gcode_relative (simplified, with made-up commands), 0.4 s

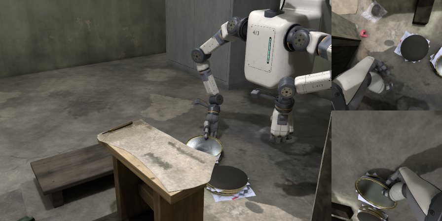R 177 -248 53, 68 67 -30, -11 -31 -94, 0, tips 14 37 124, 21 51 125, 4 49 124, -12 48 122, -28 49 109. L 198 198 278, -51 -55 -66, -44 -49 75, 22, tips 15 -29 124, 21 -65 125, 4 -66 125, -13 -66 122, -27 -68 109. Camera 1148 985 864, -47 -79 -39, -86 52 -2

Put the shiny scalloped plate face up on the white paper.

T1 G91 G1 X-2.1 Y-1.5 Z-13.6 A-2.8 B8.3 C-1.7 S0.0
T1 M100 (thumb) 0.4 -1.3 0.1
T1 M100 (middle) 0.0 1.4 0.5
T1 M100 (ring) -1.0 1.1 0.5
T2 G91 G1 X0.0 Y0.0 Z0.0 A0.0 B0.0 C0.0 S22.1
